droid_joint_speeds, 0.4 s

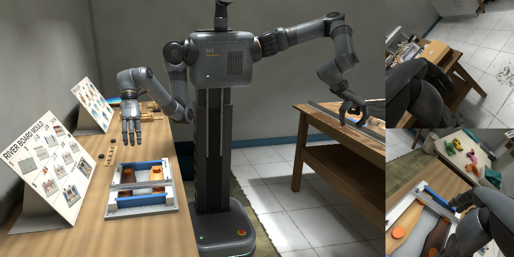R joints 1 -8 35 141 14 -106 -29, 374 -403 195, 0 0 -100, 100 0 0, 96, tips 17 -13 122, 29 106 123, 6 107 125, -18 107 121. L joints 96 101 -110 117 -118 77 -71, 462 419 215, 0 0 -100, -36 -93 0, 39, tips 17 -19 124, 26 -75 125, 6 -74 125, -13 -40 66. Torso joints 723. Base. Camera 1355 -331 590, -92 14 -36, 15 99 -2

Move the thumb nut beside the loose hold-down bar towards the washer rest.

[0.00, 0.00, 0.00, -0.01, -0.01, 0.00, 0.00, 0.00, 0.000, 0.000, 0.000, 0.000, 0.000, 0.000, 0.000, 0.000, 0.000, 0.000, 0.000, 0.000, 0.00, -0.01, 0.00, -0.01, 0.00, 0.00, 0.00, 0.59, 0.000, 0.000, 0.000, 0.000, 0.000, 0.000, 0.000, 0.000, 0.000, 0.000, 0.000, 0.000, 0.000, -0.316, 0.000, 0.001]
